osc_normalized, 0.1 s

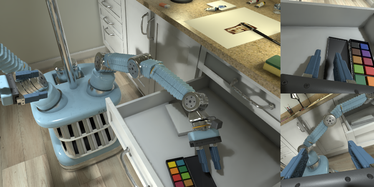R 396 -155 217, -13 97 -21, 97 7 -25, 94. L 860 271 39, 79 -21 -57, -25 -97 0, 32. Camera 1110 -116 710, -67 34 -66, 46 89 -1

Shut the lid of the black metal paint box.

[0.000, 0.000, 0.000, 0.000, 0.000, 0.000, -1.00, 0.002, -0.004, -0.015, 0.000, 0.000, 0.000, 0.32]
